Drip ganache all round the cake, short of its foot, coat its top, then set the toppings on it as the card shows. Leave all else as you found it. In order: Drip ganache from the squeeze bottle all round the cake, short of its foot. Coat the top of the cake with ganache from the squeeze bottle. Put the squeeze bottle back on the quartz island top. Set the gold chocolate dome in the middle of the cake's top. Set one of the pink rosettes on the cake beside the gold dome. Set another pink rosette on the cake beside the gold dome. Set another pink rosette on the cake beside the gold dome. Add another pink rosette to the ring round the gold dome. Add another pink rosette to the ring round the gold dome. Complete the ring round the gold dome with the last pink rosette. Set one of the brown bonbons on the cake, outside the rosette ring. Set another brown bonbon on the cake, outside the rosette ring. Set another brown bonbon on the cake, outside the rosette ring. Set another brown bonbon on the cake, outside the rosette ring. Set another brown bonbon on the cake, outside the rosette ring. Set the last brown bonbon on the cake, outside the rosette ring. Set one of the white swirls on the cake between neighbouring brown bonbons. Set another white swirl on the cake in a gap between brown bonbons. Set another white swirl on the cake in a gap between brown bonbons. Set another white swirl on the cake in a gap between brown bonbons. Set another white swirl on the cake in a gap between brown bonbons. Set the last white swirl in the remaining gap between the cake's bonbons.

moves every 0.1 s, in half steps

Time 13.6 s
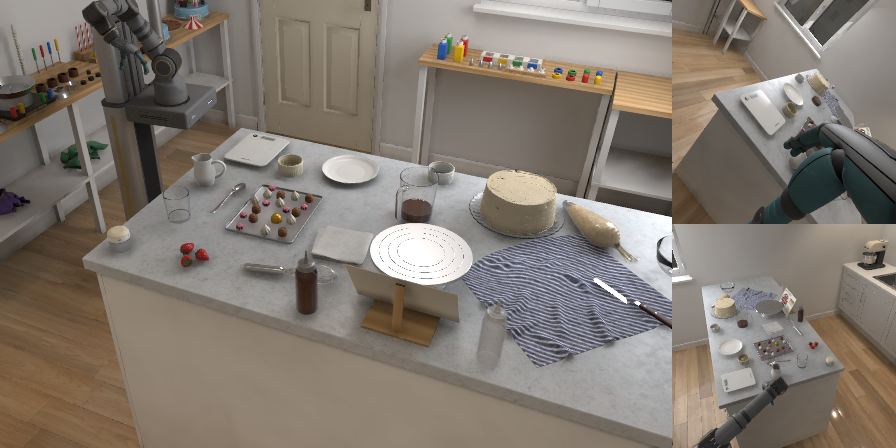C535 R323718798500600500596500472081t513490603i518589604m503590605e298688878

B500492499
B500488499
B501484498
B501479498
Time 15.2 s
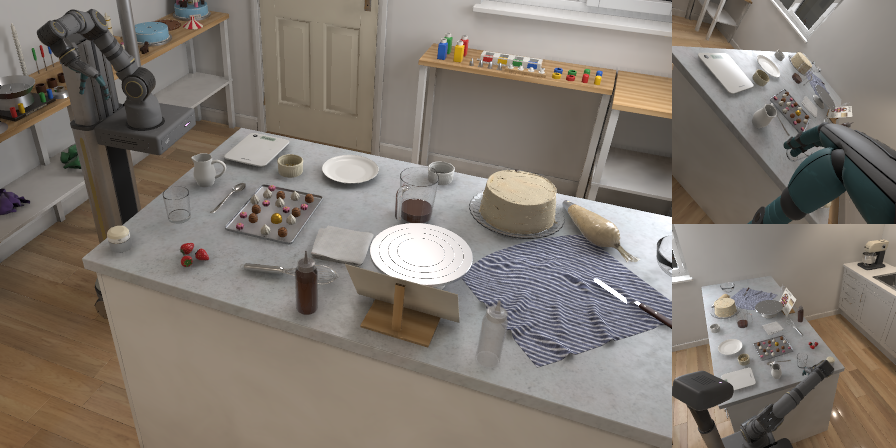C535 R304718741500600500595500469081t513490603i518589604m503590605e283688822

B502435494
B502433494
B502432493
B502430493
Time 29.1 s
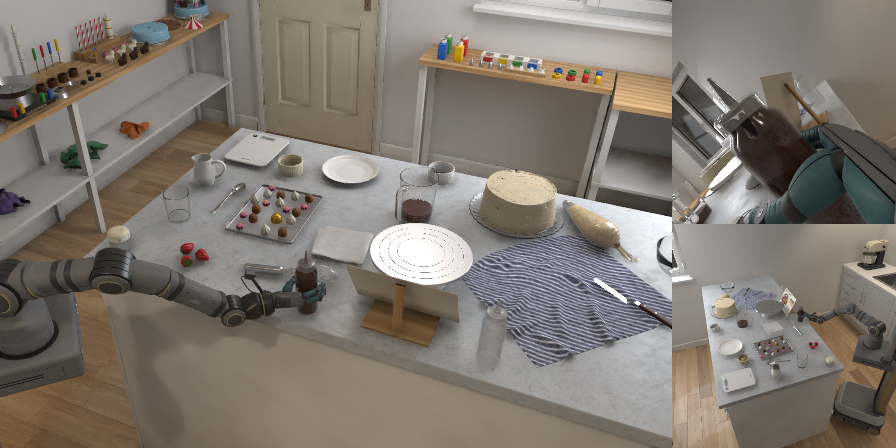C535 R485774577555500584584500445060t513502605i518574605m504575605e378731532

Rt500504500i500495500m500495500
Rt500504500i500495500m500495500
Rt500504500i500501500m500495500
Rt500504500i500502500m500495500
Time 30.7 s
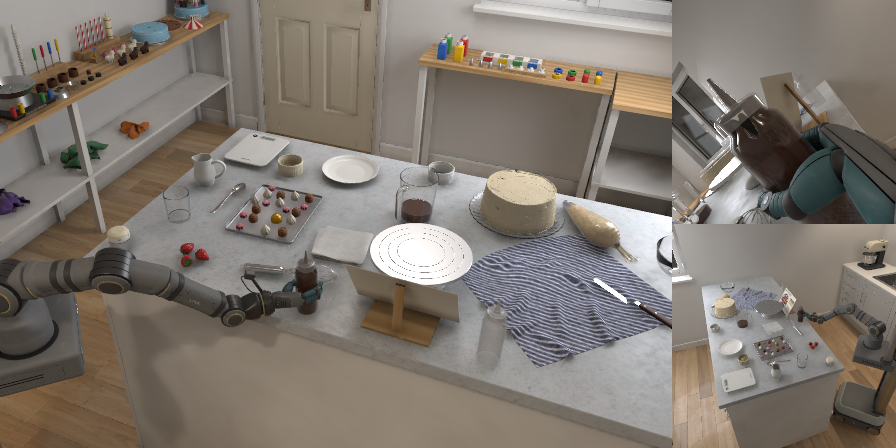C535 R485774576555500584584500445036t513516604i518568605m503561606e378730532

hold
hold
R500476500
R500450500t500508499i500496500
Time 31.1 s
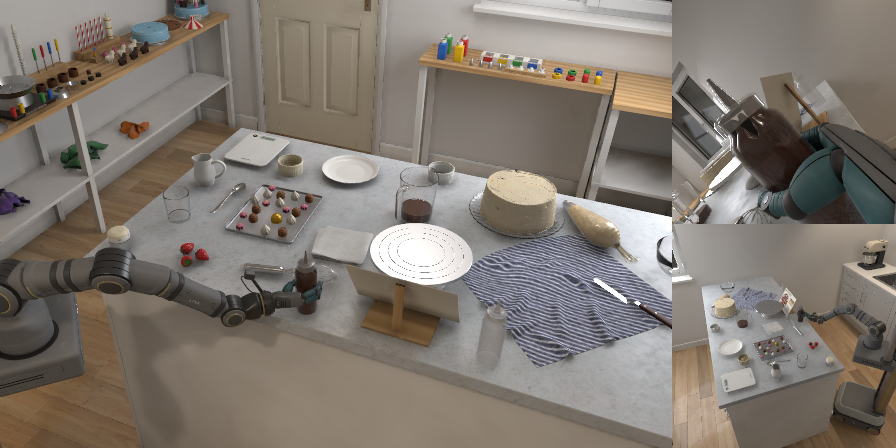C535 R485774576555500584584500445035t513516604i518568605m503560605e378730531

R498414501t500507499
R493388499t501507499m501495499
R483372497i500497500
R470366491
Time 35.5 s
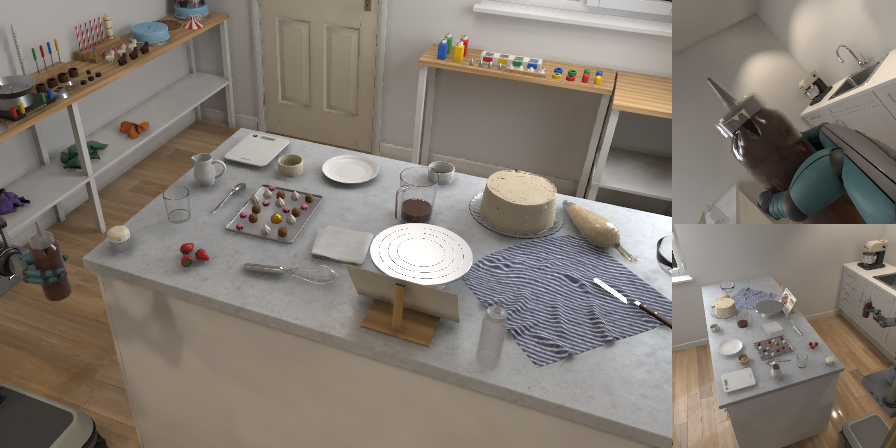C535 R354721523598500522522500402035t513516604i518568605m504560606e249682577

hold
hold
hold
B500503500
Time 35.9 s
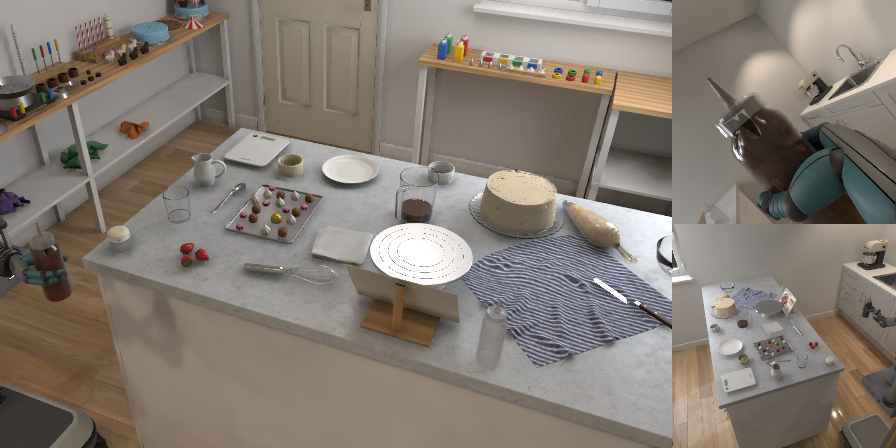C535 R354721523598500522522500402035t513516604i518568605m504560606e249682577

B500506500
B499511500
B499515501
B499519501
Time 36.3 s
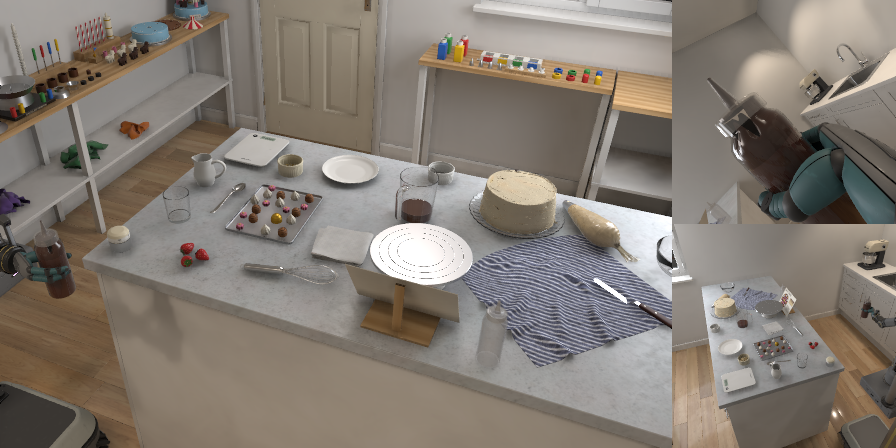C535 R356721527598500522522500402035t513516604i518568605m504560606e250682581

B499523501
B499527501
B499530501
B498534501
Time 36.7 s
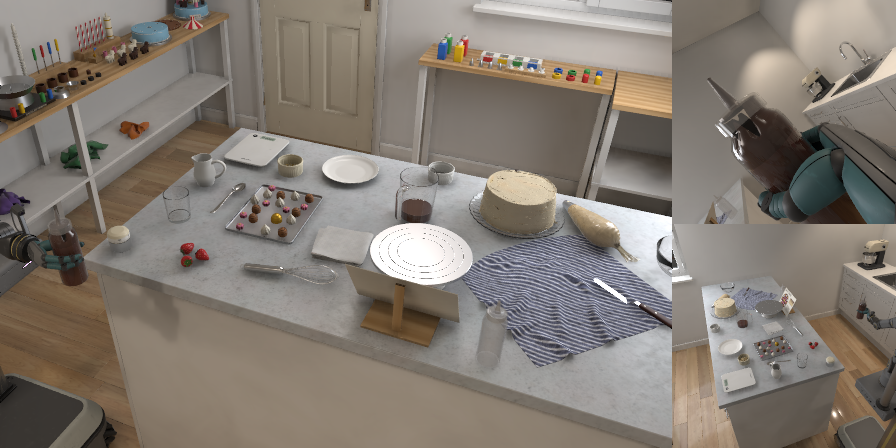C535 R360721538598500522522500402035t513516604i518568605m504560606e254682591

B498538501
B498542501
B498545502
B497548502
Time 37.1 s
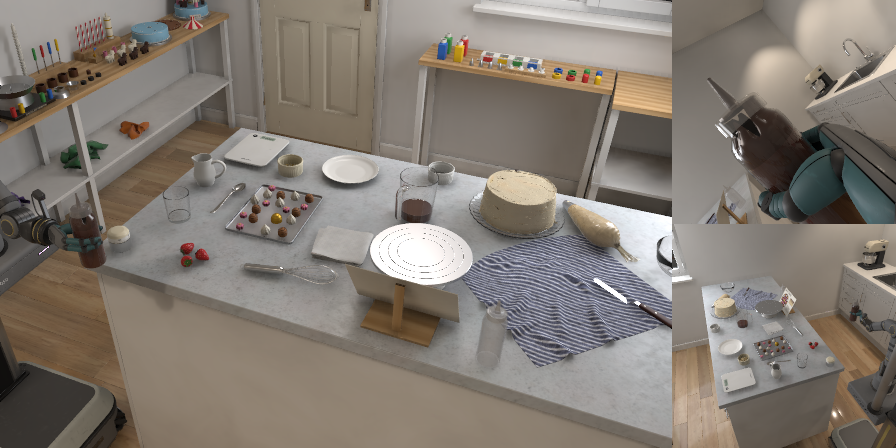C535 R365721555597500523523500403035t513516604i518568605m504560606e259682608

B497551502
B497554502
B497557502
B497560502
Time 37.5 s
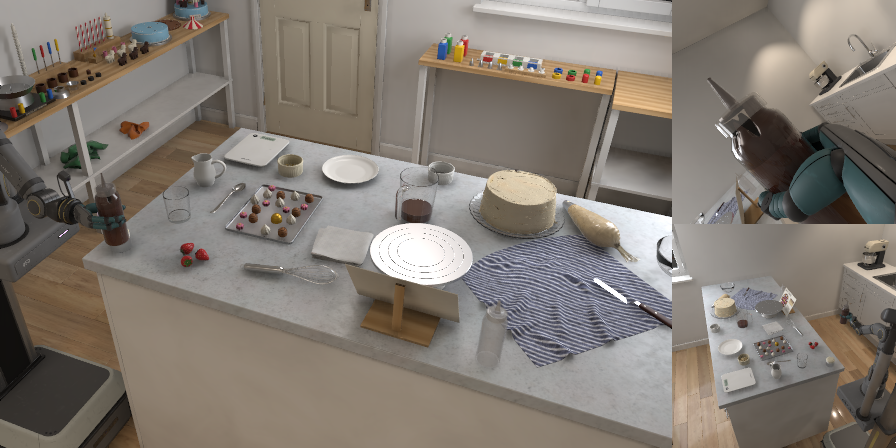C535 R373721577597500523523500403035t513516604i518568605m504560606e267682630

B497563502
B497565502
B497567502
B497569503
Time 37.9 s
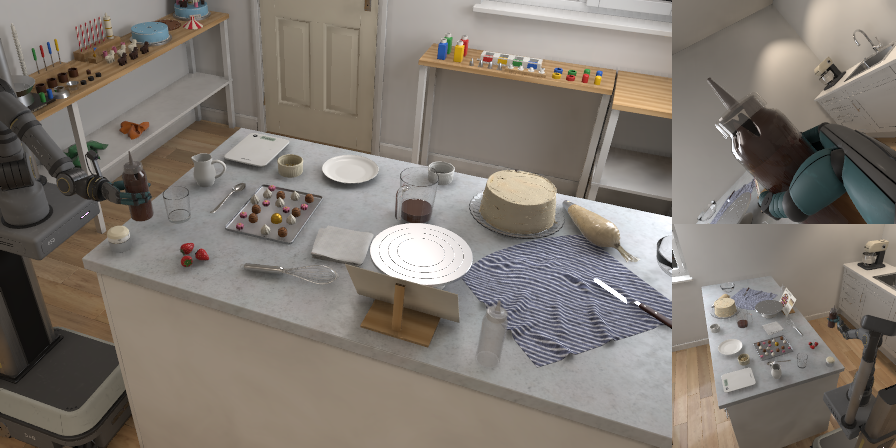C535 R382721604597500524524500403035t513516604i518568605m504560606e275682656

B496571503
B496573503
B496574502
B496575503
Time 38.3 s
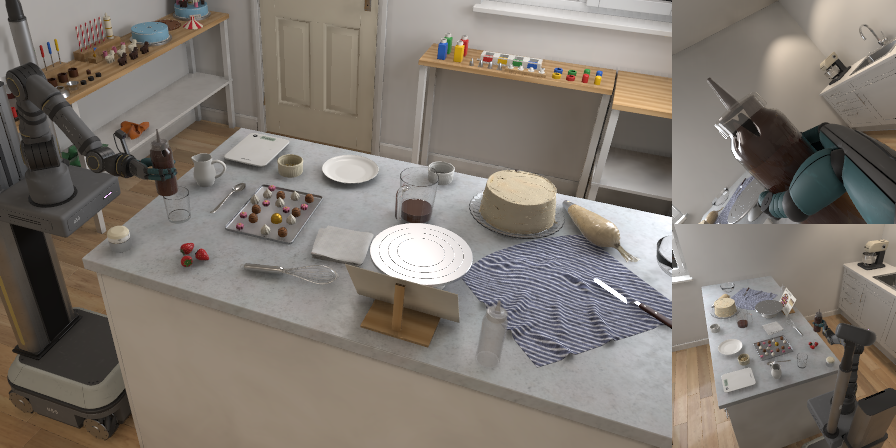C535 R392721635597500525525500403035t513516604i518568605m504560606e285682686

B496576503
B496577503
B496577502
B496578503
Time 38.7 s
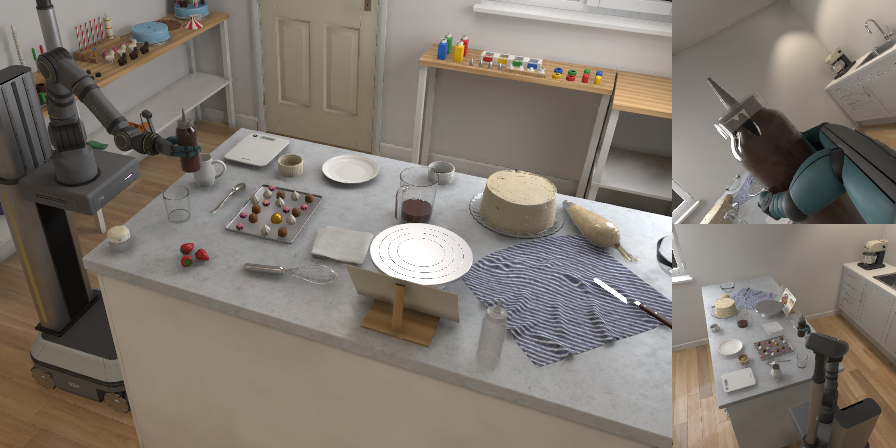C535 R402721667597500525525500403035t513516604i518568605m504560606e295682717

B496578503
B496578503
B496577503
B496576503
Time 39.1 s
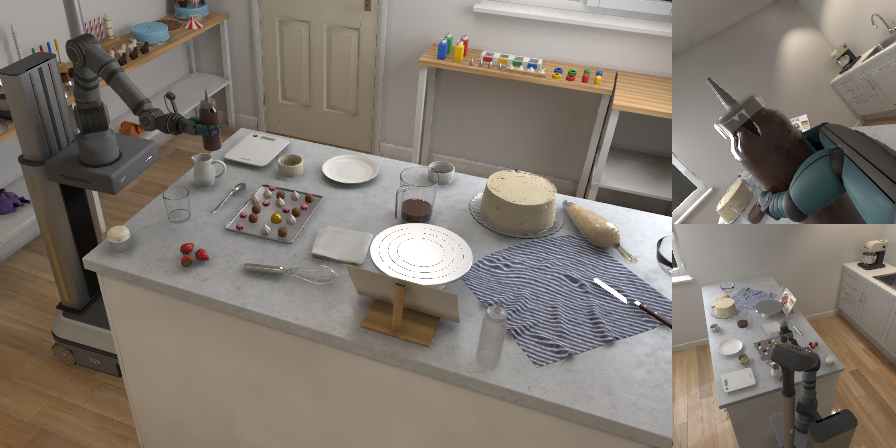C535 R412721700597500526526500403035t513516604i518568605m504560606e305682749

B496576502
B496575502
B496574503
B497572503
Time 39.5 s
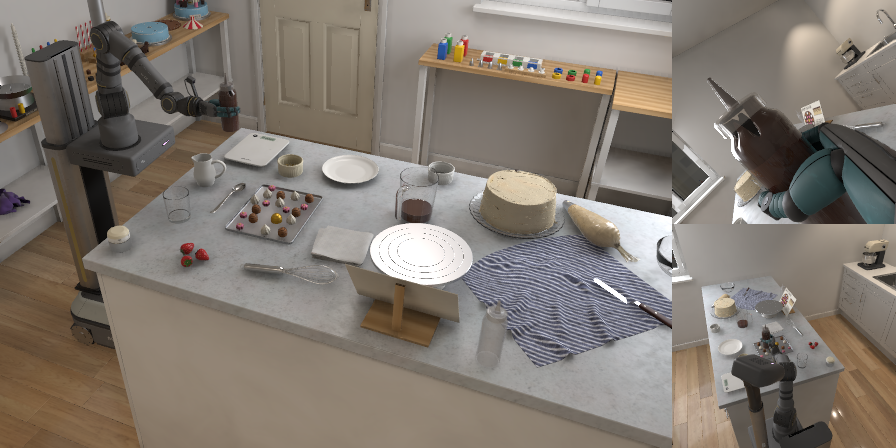C535 R422721732596500527527500404035t513516604i518568605m504560606e314682780

B497571502
B497569502
B496567503
B496564503
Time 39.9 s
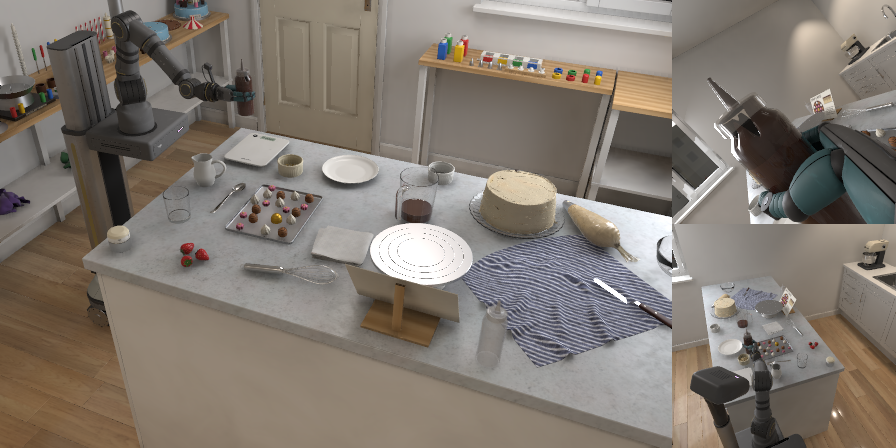C535 R431721762596500528528500404035t513516604i518568605m504560606e322682809

B497562502
B497559502
B497557502
B497554502
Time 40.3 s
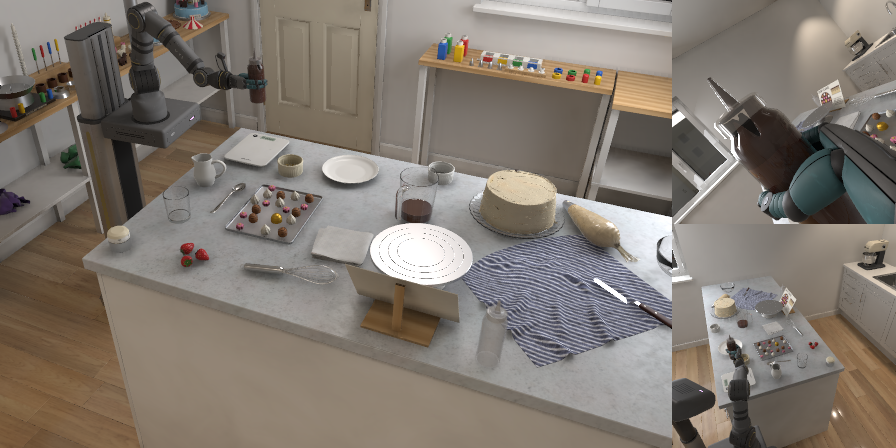C535 R438721787596500528528500404035t513516604i518568605m504560606e329682834

B498551502
B498548502
B498545501
B498541501
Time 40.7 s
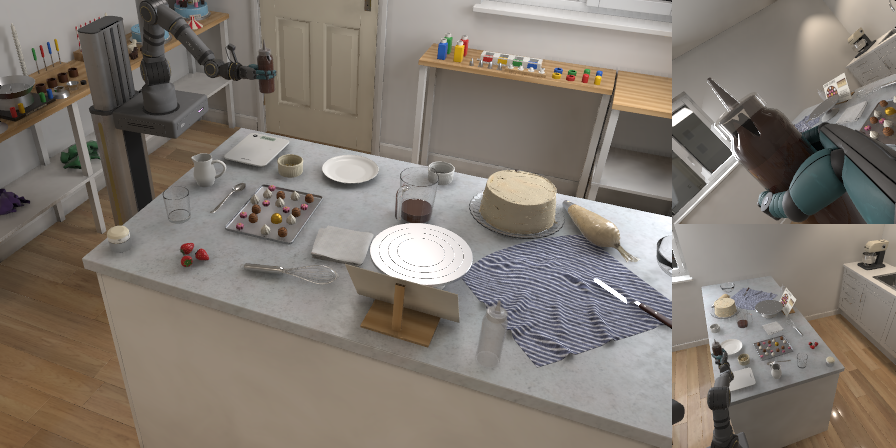C535 R444721808596500529529500404035t513516604i518568605m504560606e334682854

B498537501
B498533501
B498530501
B499526501
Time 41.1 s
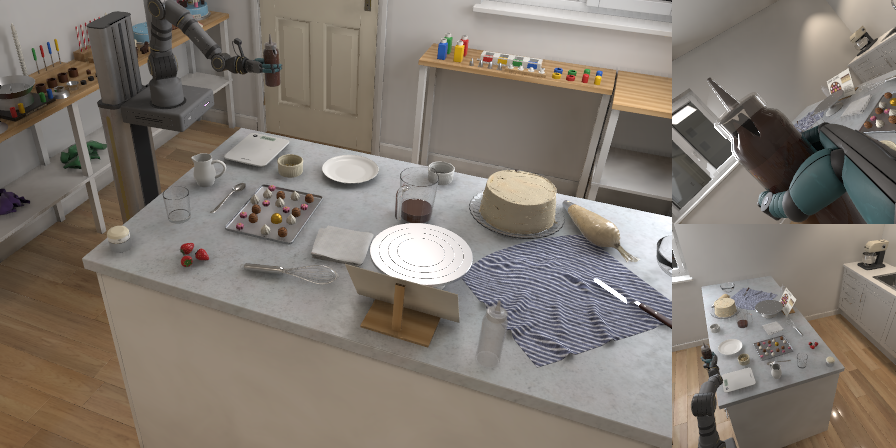C535 R447721822596500529529500404035t513516604i518568605m504560606e338682868

B499522501
B499518501
B499514501
B499510500
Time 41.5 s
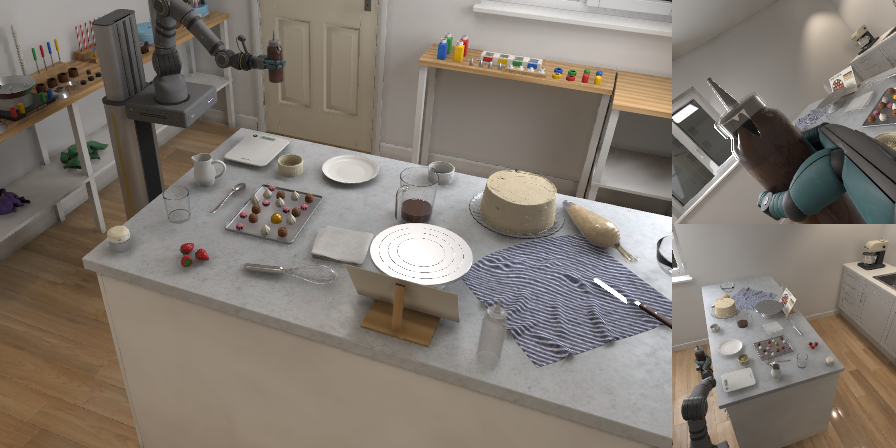C535 R450721831596500529529500404035t513516604i518568605m504560606e340682876

B500506500
hold
hold
hold
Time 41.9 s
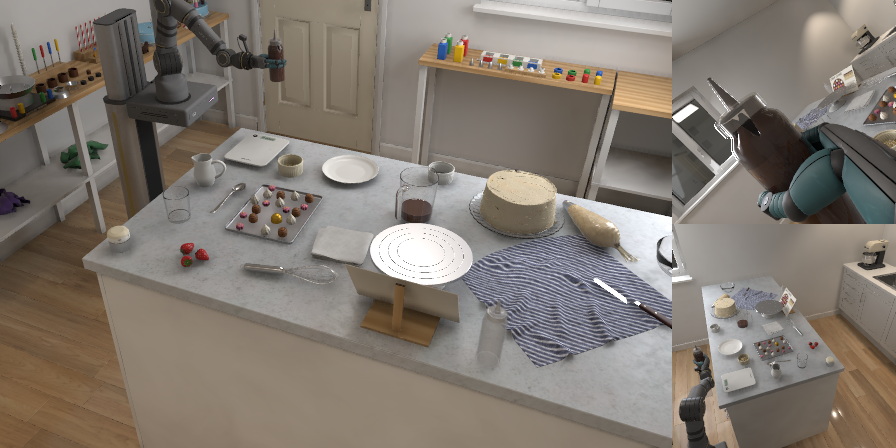C535 R450721832596500529529500404035t513516604i518568605m504560606e341682877

hold
hold
hold
B501502498
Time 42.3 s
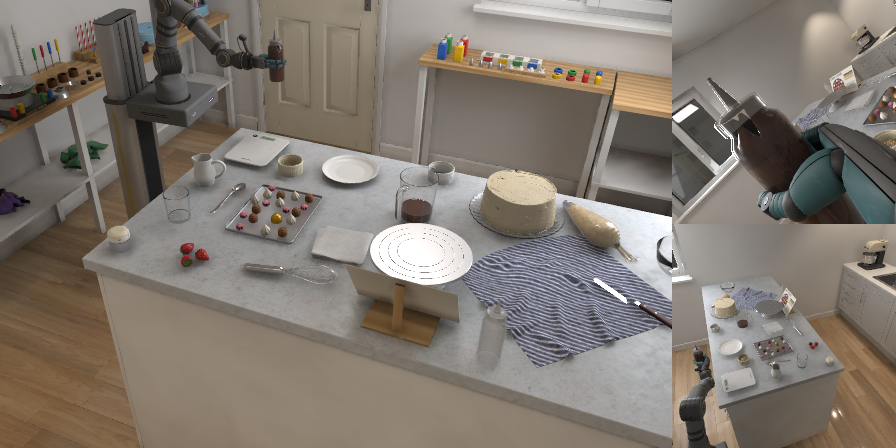C535 R450721832596500529529500404035t513516604i518568605m504560606e341682877

B504505496
B506508494
B508511491
B510513488
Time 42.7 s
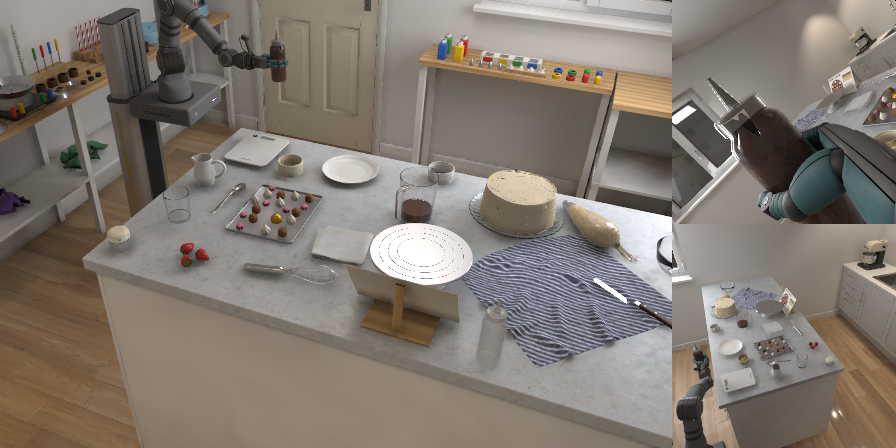C535 R452721832596500527527500404035t513516604i518568605m504560606e343682879

B513516486
B515519484
B517522481
B519525478
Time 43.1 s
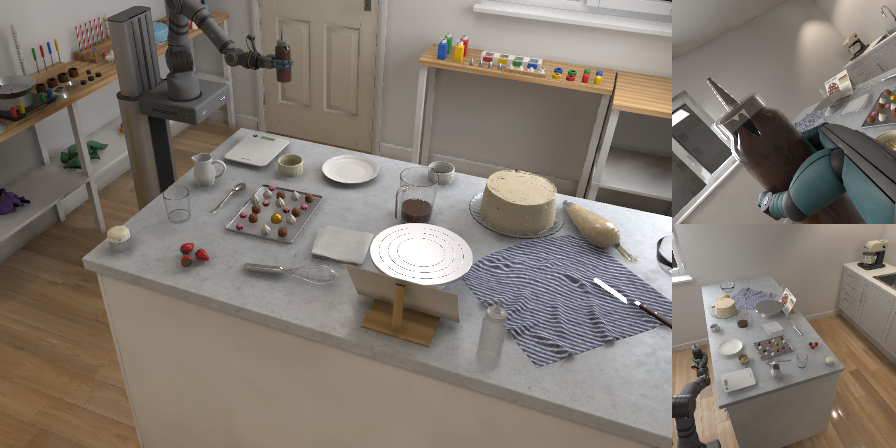C535 R458721831598500522522500402035t513516604i518568605m504560606e351682883

B521528476
B523530474
B526532472
B528535470
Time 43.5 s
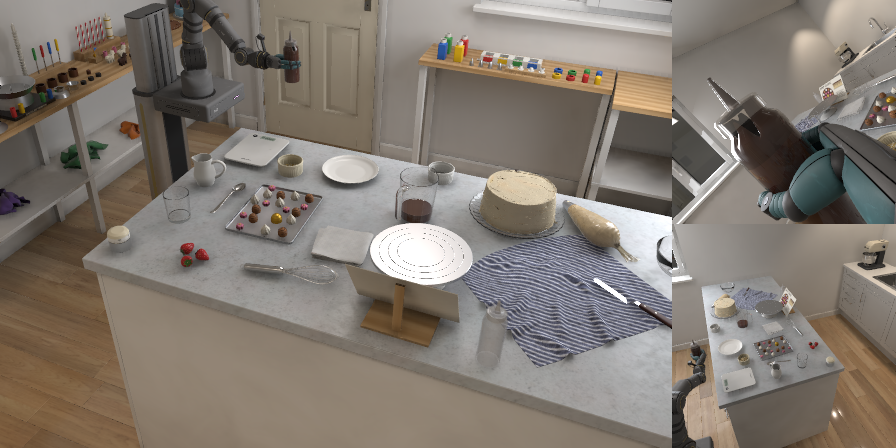C535 R466720829599500514514500401035t513516604i518568605m504560606e363682889

B530537467
B531539465
B533541464
B535544462
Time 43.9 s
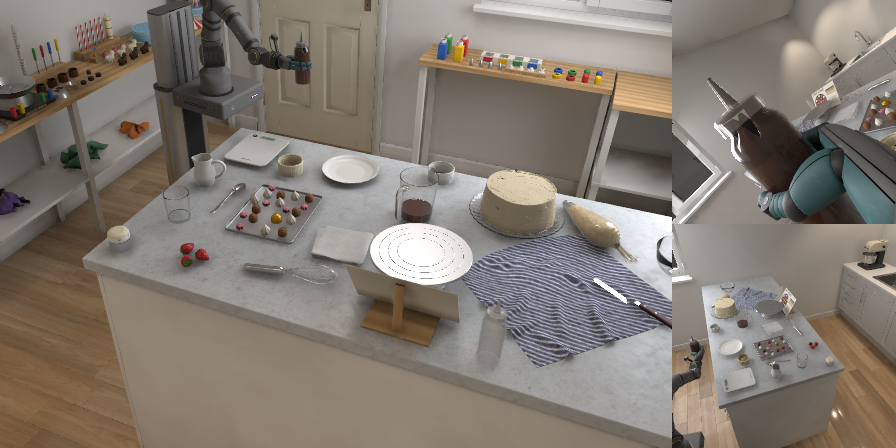C535 R476720825600500504504500400035t513516604i518568605m504560606e380682896

B537546460
B538547458
B540549457
B541551455
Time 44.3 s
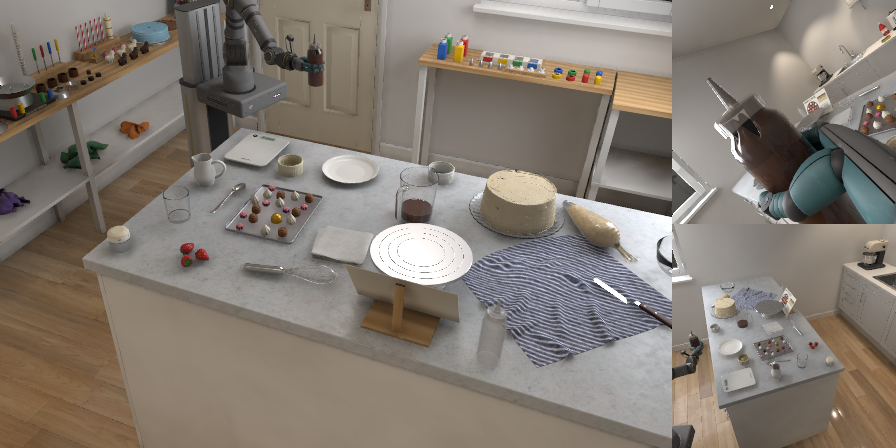C535 R489720819600500491491500400035t513516604i518568605m504560606e401682902

B542552454
B544553453
B545555451
B546556450
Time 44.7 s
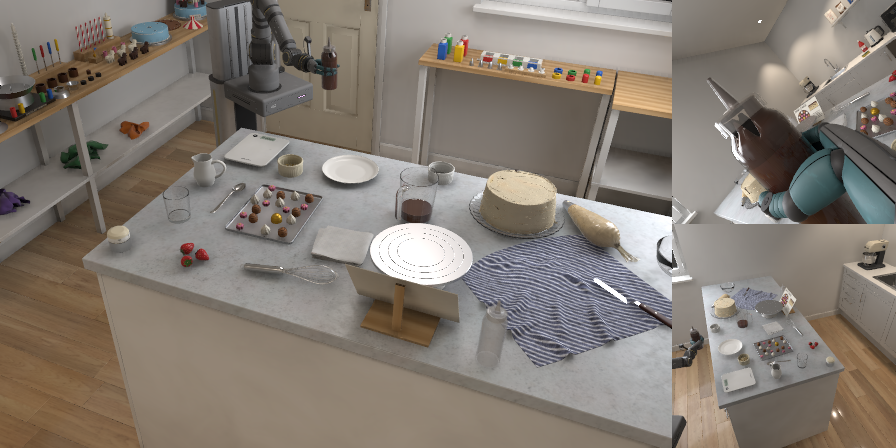C535 R501721811597500477477500403035t513516604i518568605m504560606e426682905

B546557450
B547558449
B548559448
B549559447
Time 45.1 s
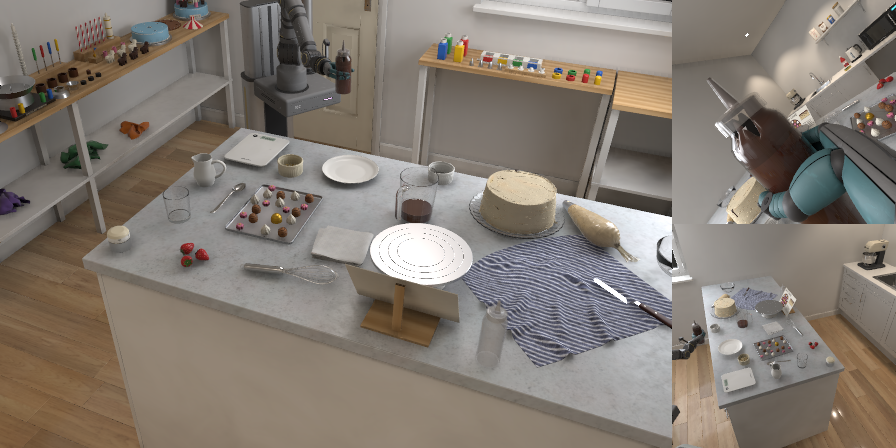C535 R514720801593500463463500407035t513516604i518568605m504560606e453682905

B550559447
B550560447
B550561446
B550560446
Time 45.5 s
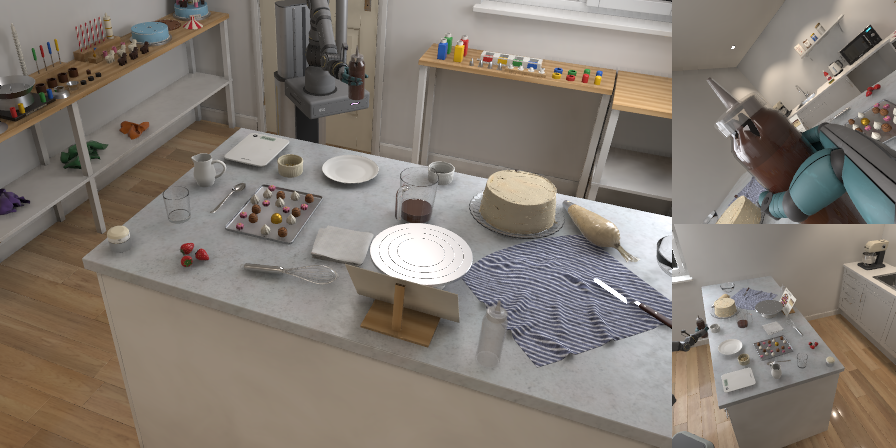C535 R525720787586500449449500414035t513516604i518568605m504560606e482682900

B550560446
B549560447
B549560447
B549559447
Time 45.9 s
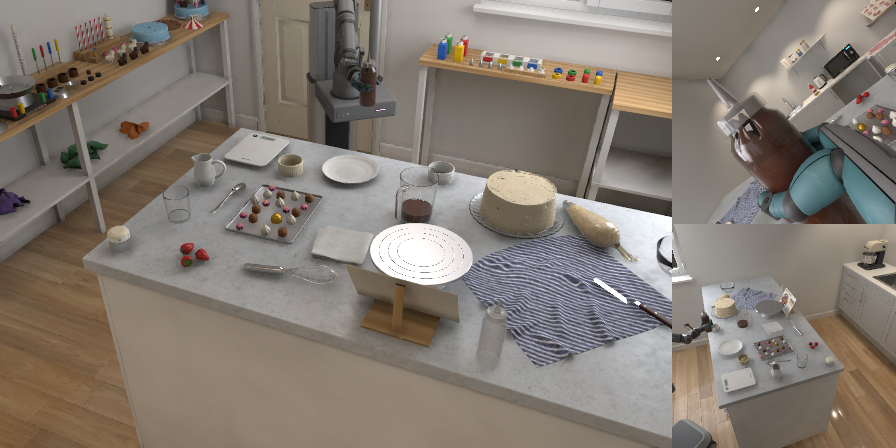C535 R533720773577500436436500423035t513516604i518568605m504560606e508682891

B549559447
B548558448
B547558449
B546557450
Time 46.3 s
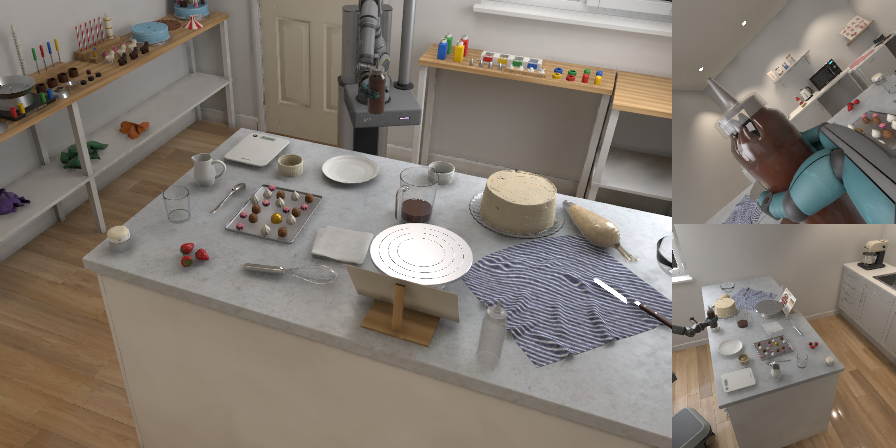C535 R539721757566500425425500434035t513516604i518568605m504560606e533682878

B545555451
B544554453
B543553454
B542551454
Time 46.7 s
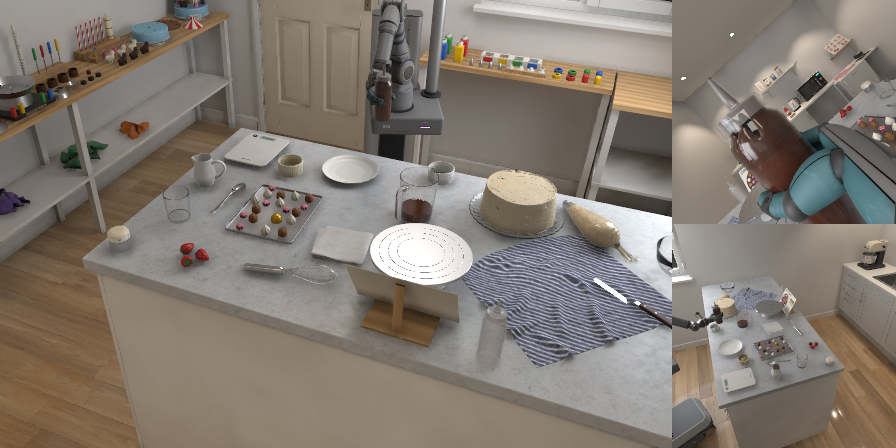C535 R543721743555500416416500445035t513516604i518568605m504560606e554682862

B541549456
B539548458
B537547459
B536545460
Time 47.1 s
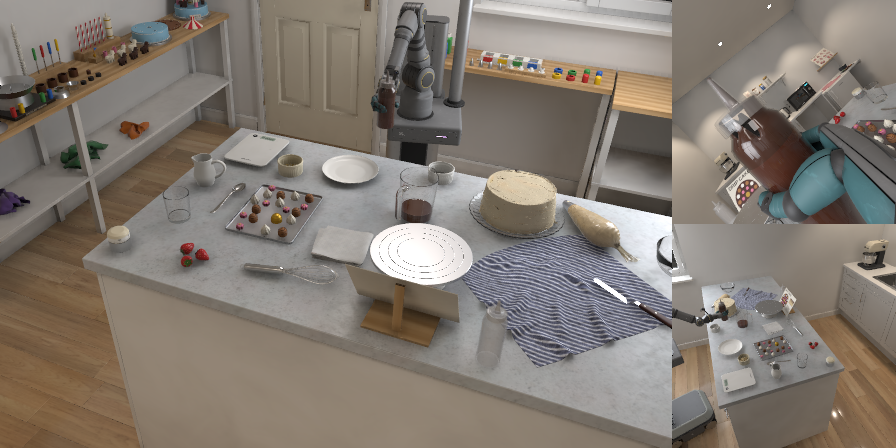C535 R544721729544500410410500456035t513516604i518568605m504560606e570682847

B534542463
B532540465
B530538467
B529536468
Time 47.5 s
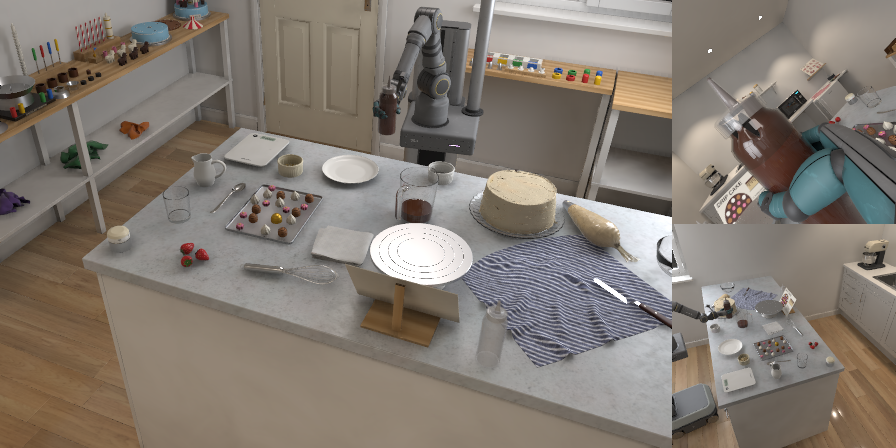C535 R544721718534500406406500466035t513516604i518568605m504560606e582682832

B527534471
B524531473
B522528475
B520526477
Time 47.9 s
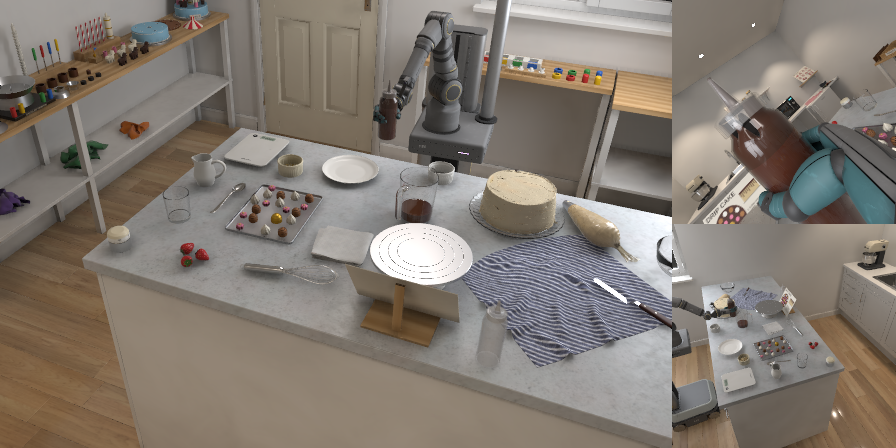C535 R543721710527500404404500473035t513516604i518568605m504560606e590682819

B518523480
B516520482
B514518485
B511515487
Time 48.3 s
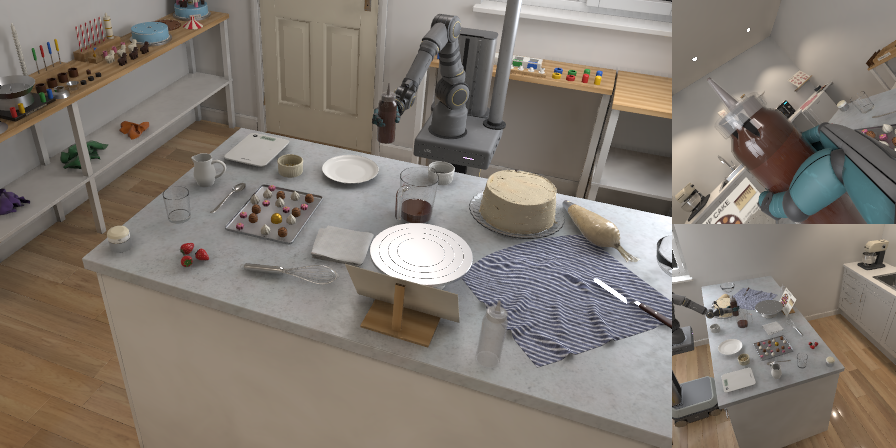C535 R542721704522500402402500478035t513516604i518568605m504560606e595682811

B509512490
B507509492
B505506495
hold
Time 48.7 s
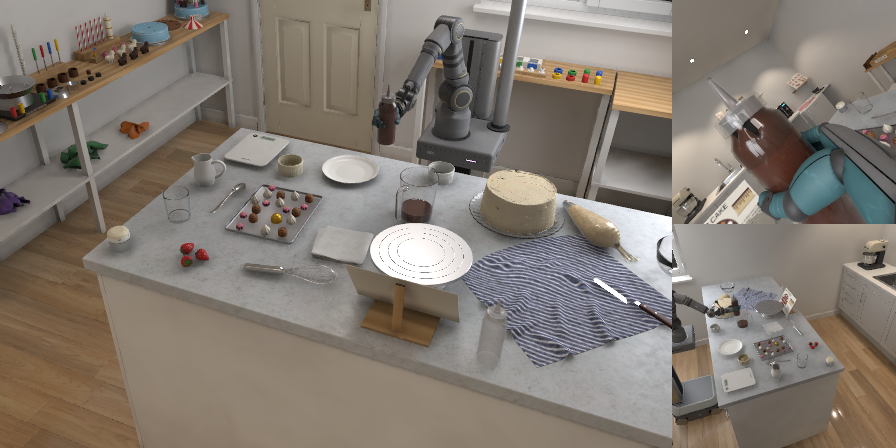C535 R541721702520500402402500480035t513516604i518568605m504560606e597682807

hold
hold
hold
hold
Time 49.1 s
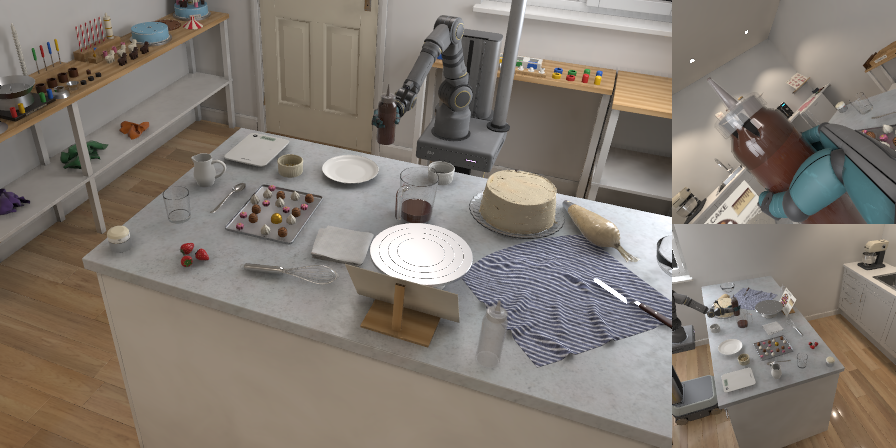C535 R541721702520500402402500480035t513516604i518568605m504560606e597682807

R523498497500492500500
R550498495501484502500
R584498493503472507500
R608498491507462516500
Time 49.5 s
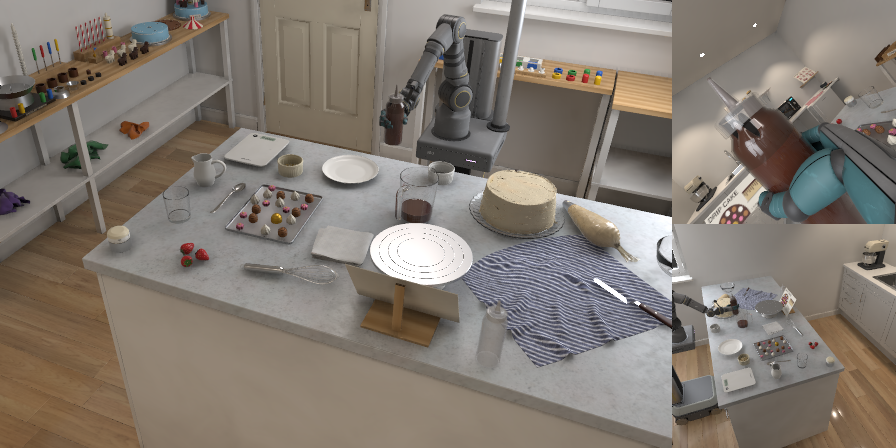C535 R549721702528501404404498472035t513516604i518568605m504560606e599682807

R619496493513458538500
R618496495516458561500
R613494498515458579500
R608494498513460588500
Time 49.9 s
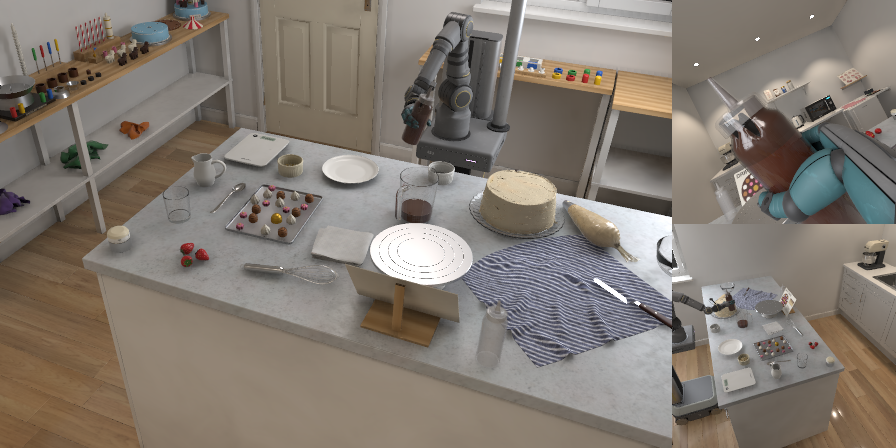C535 R569721701546520413418473450035t513516604i518568605m504560606e605681809

R603494496508462591500
R599494495504462592500
R596496494499462592500
R593496493495462592500
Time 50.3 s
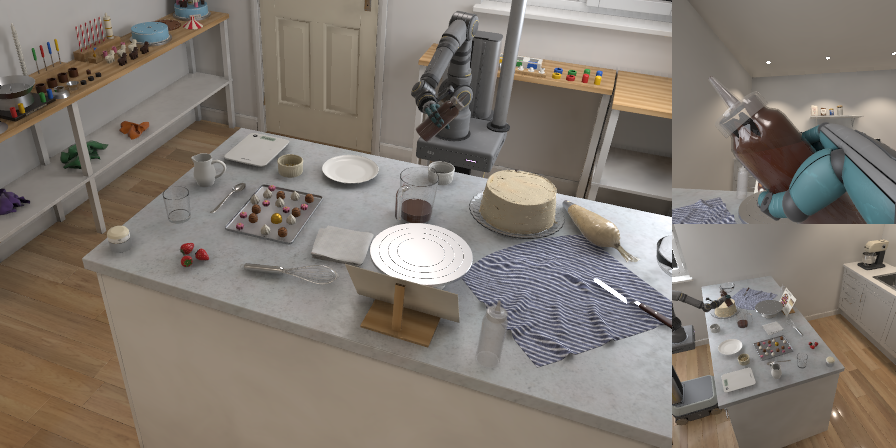C535 R584721701546545423452441436035t513516604i518568605m504560606e610680811

R593496492491464592500
R592498490484464592500
R590498486480464592500
R589502484476464589500
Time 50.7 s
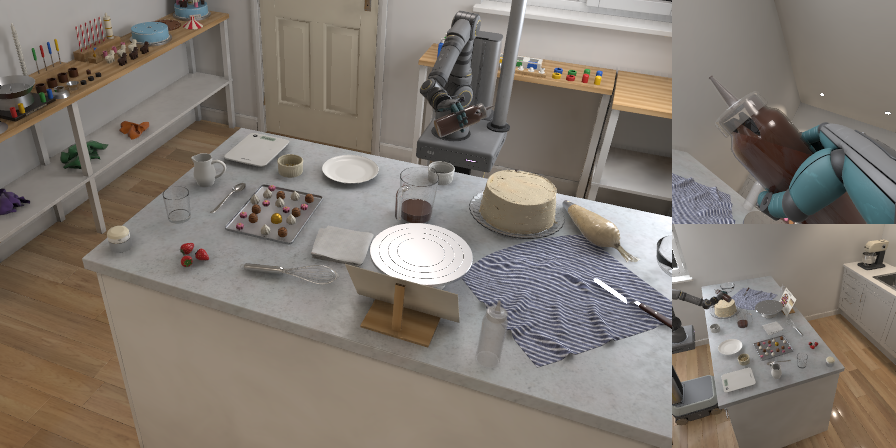C535 R599721699534559427499423437035t514516604i518567605m504560606e612680812

R587502483472464589500
R587504483467464587500
R588504481464464586500
R588508481459466584500
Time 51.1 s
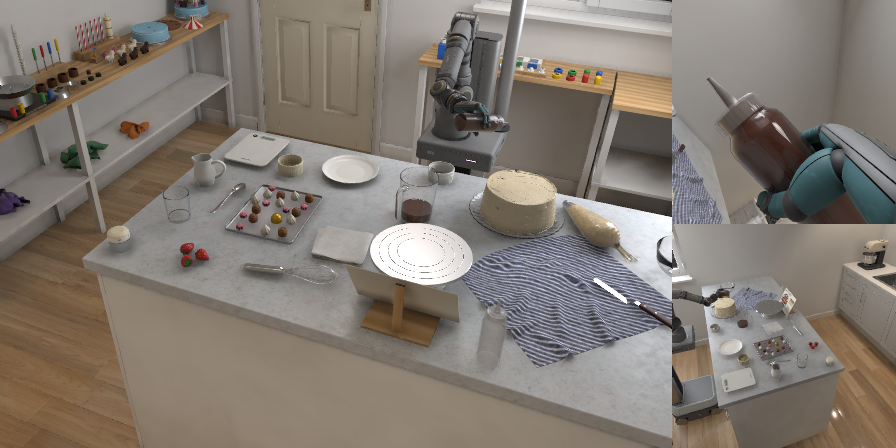C535 R612722696520559422547424455035t514516604i518567605m504559606e611680810

R589508478455466581500
R589510478453466580500
R588512476447466578500
R592514476444466575500
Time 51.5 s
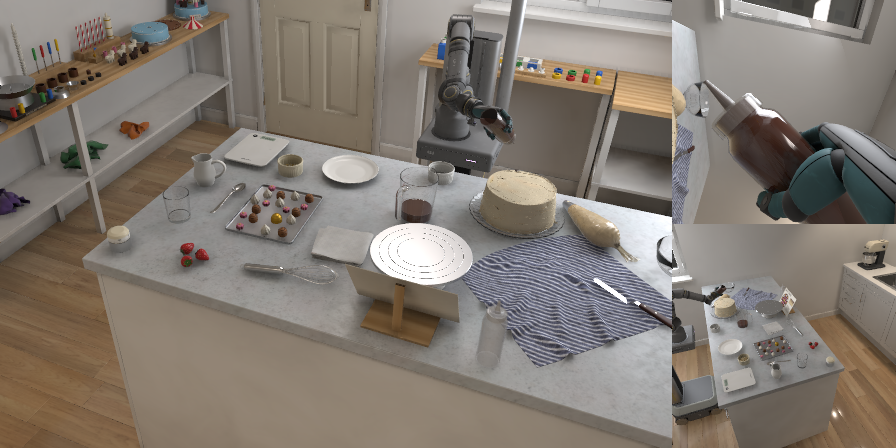C535 R626724692512544411582445484035t514516604i518567605m504559606e607681807

R594518476440466573500e453514453
R597520477439464569500t499507500m500496498e451520445
R597524477437464565500
R593530478440466557500
